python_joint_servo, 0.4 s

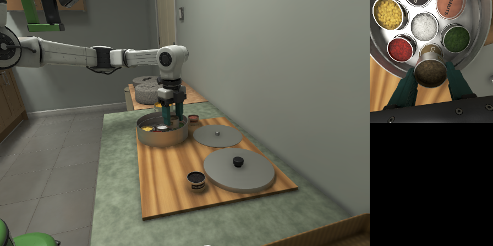R joints -56 77 85 94 -77 -95 22, 811 61 102, 0 0 -100, 85 52 0, 49. Torso joints 386. Base. Camera 708 -684 429, 18 89 -41, 98 -20 -2
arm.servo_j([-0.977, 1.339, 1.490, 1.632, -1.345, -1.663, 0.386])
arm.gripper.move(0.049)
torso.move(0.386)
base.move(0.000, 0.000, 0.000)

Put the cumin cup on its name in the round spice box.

arm.servo_j([-0.982, 1.270, 1.546, 1.604, -1.273, -1.602, 0.407])
arm.gripper.move(0.040)
